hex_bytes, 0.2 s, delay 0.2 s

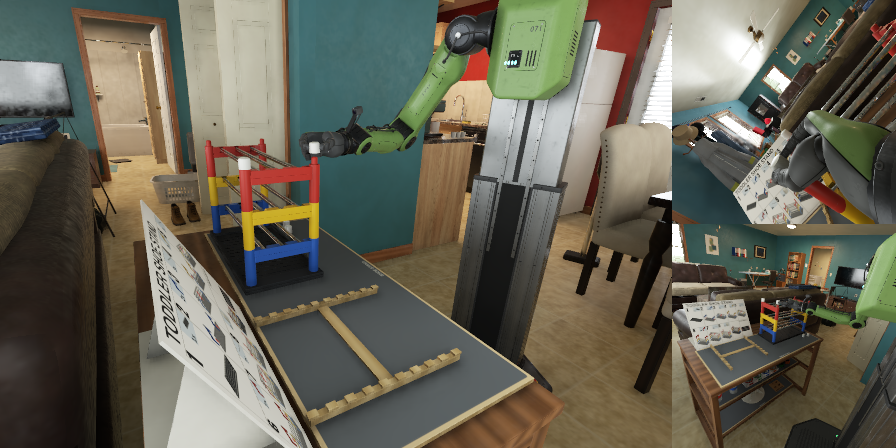R -46 109 806, -2 6 -100, -100 2 2, 8, tips 16 30 124, 16 61 126, 6 45 63, -10 43 56. Base. Camera 441, 1 34 94, 100 -3 0

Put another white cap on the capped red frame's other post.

7D18048057EF7F4803FFF800800800800800800800800800800800800800800800
